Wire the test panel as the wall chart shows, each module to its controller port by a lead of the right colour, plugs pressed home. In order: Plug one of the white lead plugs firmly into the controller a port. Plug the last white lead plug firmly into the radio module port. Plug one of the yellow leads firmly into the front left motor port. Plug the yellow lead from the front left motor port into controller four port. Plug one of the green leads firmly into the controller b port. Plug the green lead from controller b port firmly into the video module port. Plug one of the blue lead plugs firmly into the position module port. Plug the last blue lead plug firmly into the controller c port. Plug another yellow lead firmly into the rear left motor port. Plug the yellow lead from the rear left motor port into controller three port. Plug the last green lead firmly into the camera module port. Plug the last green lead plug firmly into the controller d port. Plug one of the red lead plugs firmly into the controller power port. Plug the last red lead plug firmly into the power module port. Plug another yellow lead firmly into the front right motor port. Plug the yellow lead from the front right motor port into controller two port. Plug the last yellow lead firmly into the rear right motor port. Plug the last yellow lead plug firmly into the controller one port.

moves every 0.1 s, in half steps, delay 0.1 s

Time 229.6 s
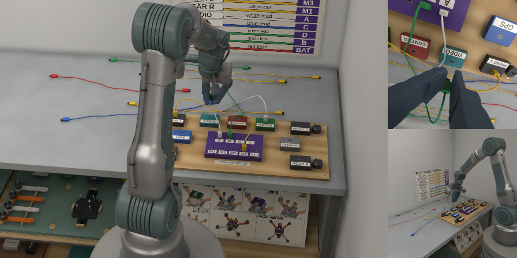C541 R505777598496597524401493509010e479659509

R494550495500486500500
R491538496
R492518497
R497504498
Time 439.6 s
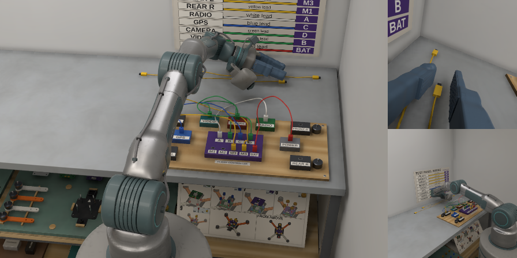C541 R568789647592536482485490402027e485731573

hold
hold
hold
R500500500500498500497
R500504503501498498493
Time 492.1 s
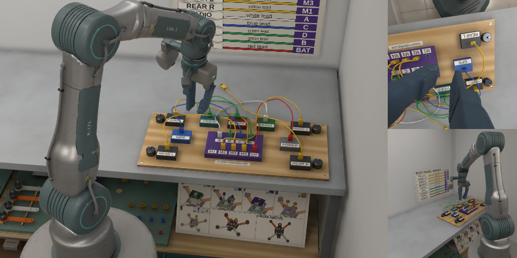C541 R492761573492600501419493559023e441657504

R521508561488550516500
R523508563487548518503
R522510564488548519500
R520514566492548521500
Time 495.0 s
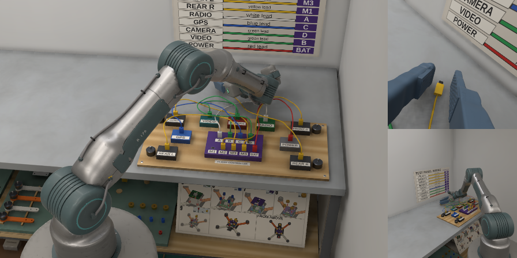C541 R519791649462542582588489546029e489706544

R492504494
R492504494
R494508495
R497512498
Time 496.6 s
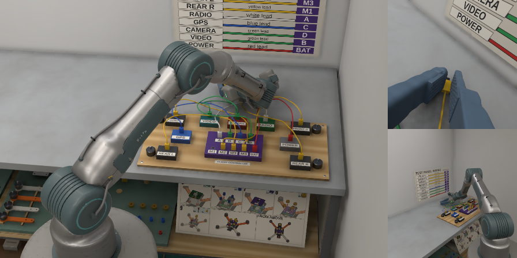C541 R519793647463543582588490546010e489706544

R511426438474508488500
R511426423465512483500
R506434416459516481500
R500442414456516482500
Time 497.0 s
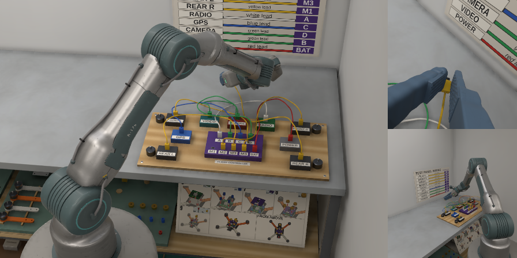C541 R521778634474562574591490541010e481688534

R494450415454516485500
R493458417452516484500
R488462416452516484500
R484468415452516487500
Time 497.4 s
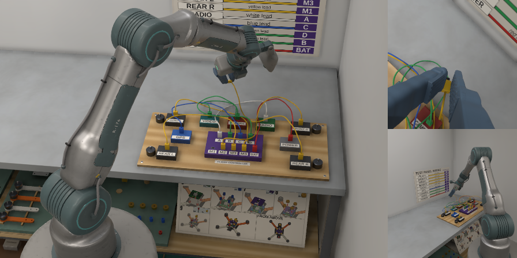C541 R520768616490585552594491533010e467672524

R482472414451516488500
R481478413448518489500
R479482409446520489500
R476490406447520490500
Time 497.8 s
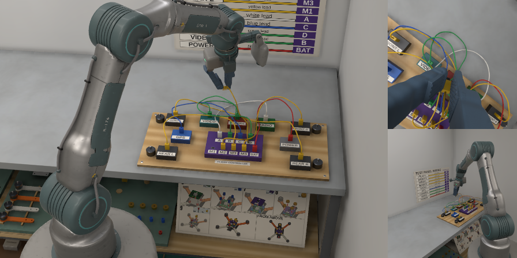C541 R516763598503598520597492523010e457666519

R472498404448520493500
R469510401448520493500
R467524405451522495500
R468552416466522499500
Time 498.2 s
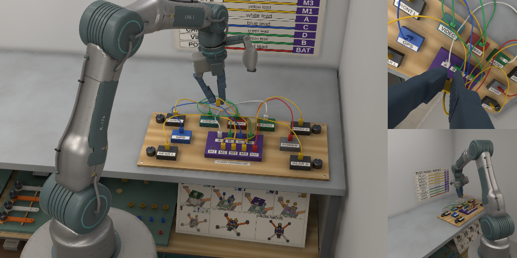C541 R511764578510598483599492511010e452664519

R472576434484518501500
R484582458494512501500
R496574482
R504560495500502500500
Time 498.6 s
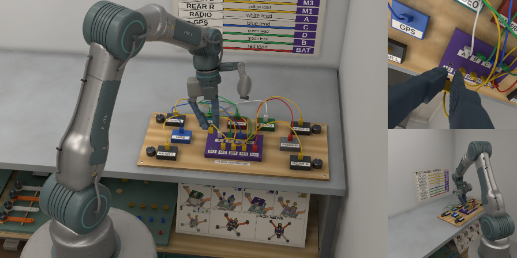C541 R506779566507595470600493501010e453665522

R504542498
R502518497
R500504497
hold
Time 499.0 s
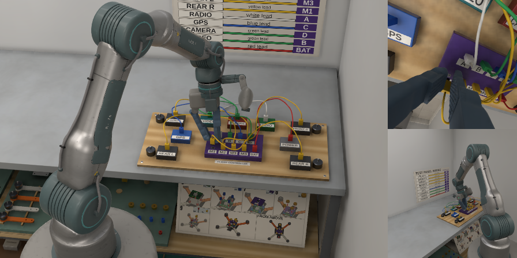C541 R508788566507595471600493500010e457668525

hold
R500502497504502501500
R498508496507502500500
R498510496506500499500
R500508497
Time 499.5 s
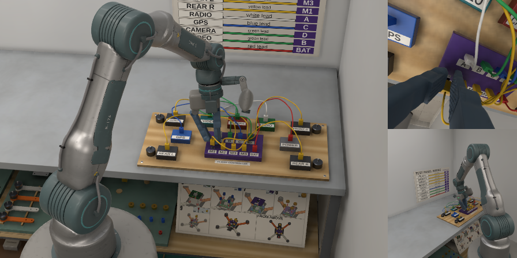C541 R507789566506596473600493499009e457668525

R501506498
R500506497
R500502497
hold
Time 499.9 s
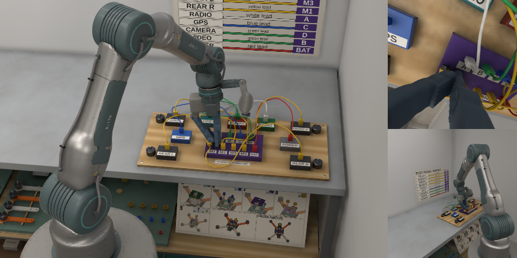C541 R508791566507596474600493499000e457669525

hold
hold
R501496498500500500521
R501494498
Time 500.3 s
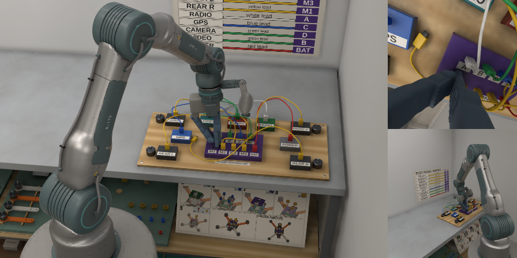C541 R508791566507596474600493499000e457669525

hold
hold
hold
hold
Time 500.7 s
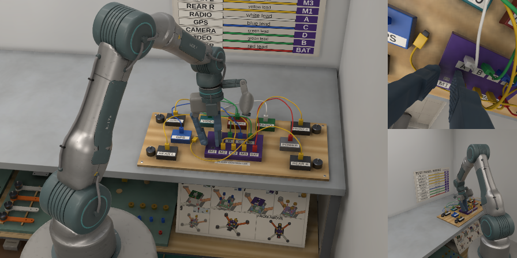C541 R508790566506596474600493499021e457669525

hold
hold
R500476497
R500454497
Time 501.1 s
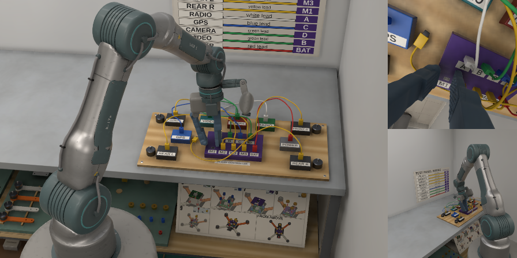C541 R508790566507596474600493499021e457669525

R500434497
R497428498
R497434498
R498446499
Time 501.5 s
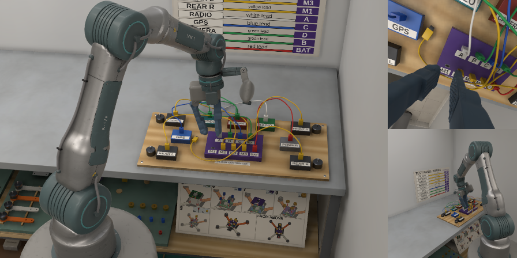C541 R508778566507596474600493499021e453665520

R500468497
hold
hold
hold
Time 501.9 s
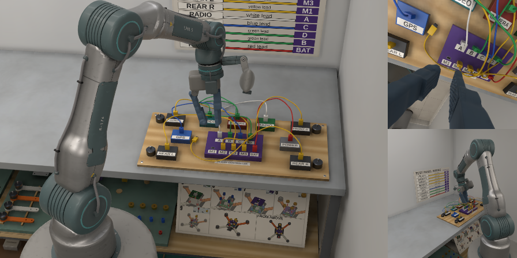C541 R508771566507596474600493499021e452663518

B500501500
B503508500
B508520500
B513533500
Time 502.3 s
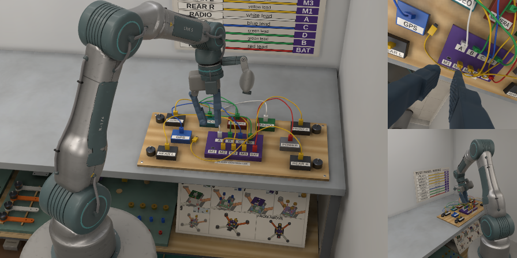C541 R507771566506596474600493499021e450663518

B517545500
B520552500
B521555500
R501498498 B520553500
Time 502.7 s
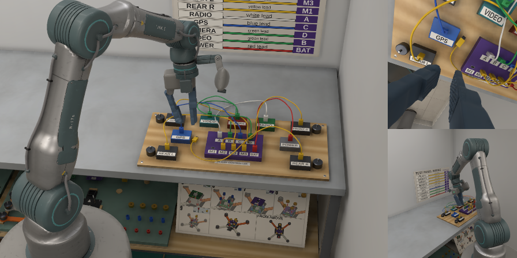C541 R488771569506596474600493499021e431663520

B518547500
B514537500
B509524500
B504510500
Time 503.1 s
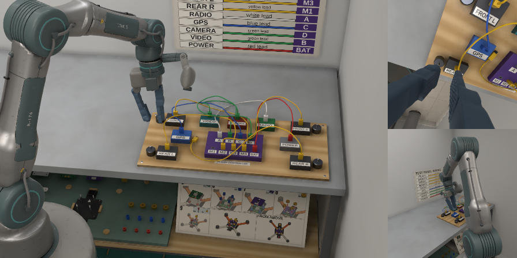C541 R466771571507596474600493499021e410663523

hold
hold
hold
hold
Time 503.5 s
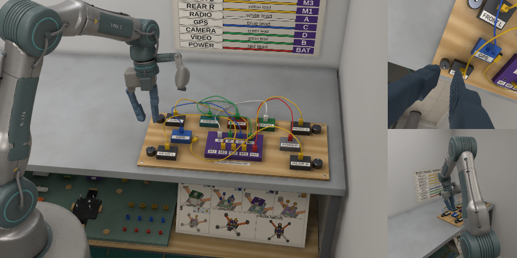C541 R464771572506596474600493499021e408663524

R502476497
R514458495503502500500
R529460495518502499500
R542478497537500498500
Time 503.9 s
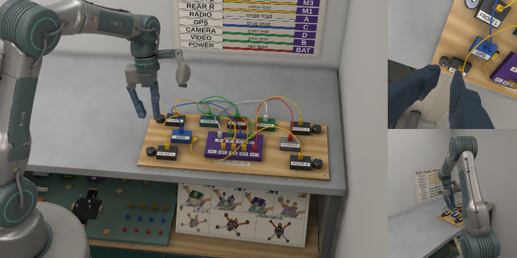C541 R465767572506596474600493499021e407663522

R547492498551498496500
R543500500556498495500
R537504501555498494500
R534506501552498494500
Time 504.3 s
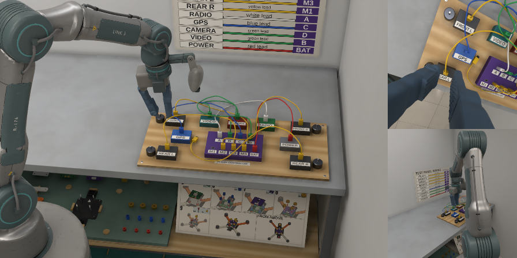C541 R475765572508599507600492497021e405659511

R532508501549498495500
R527508501544496495500
R523508500539496495500
R523508500538498496500
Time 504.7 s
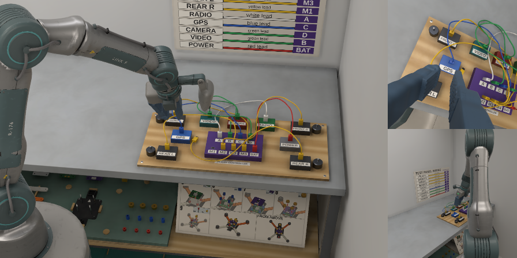C541 R482767572511590542599490496021e406658504

R520508500538498496500
R520510500539496495500
R520514500542496494500
R522516501545496494500
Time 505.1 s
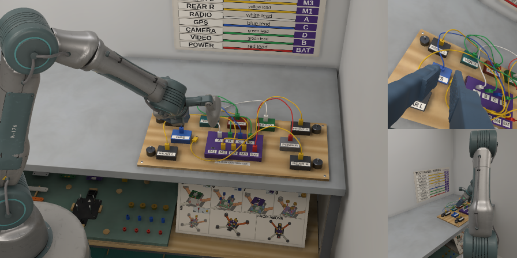C541 R486770573512575565599489495021e413659502

R522520501548496493500
R522526501550496493500
R516540499542496494500
R508552499529498495500
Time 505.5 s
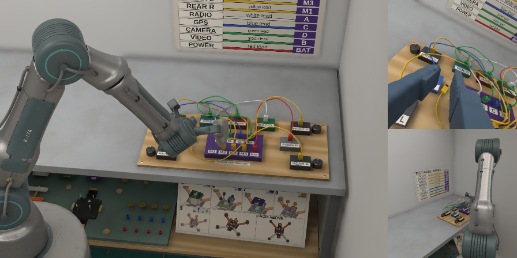C541 R491775573512548587599487493021e430667502

R500550500515498496500
R496540499
R496520499
hold
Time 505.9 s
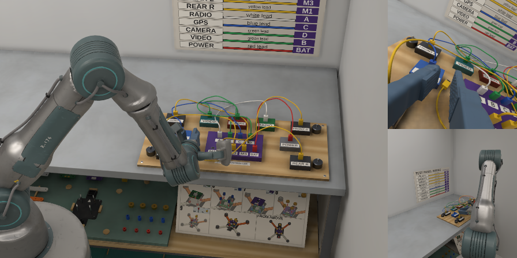C541 R492786573512535593599486493021e444677504

R498498499
hold
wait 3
R499498502
hold
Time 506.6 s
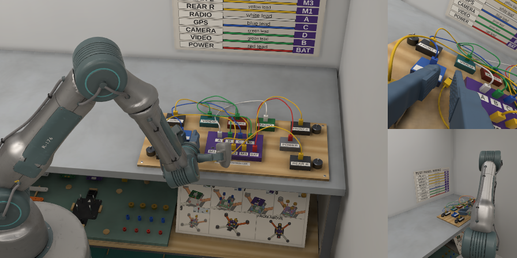C541 R492787573512536593599486493021e445678504

hold
hold
R497502498501496506500
R498508496502494511497
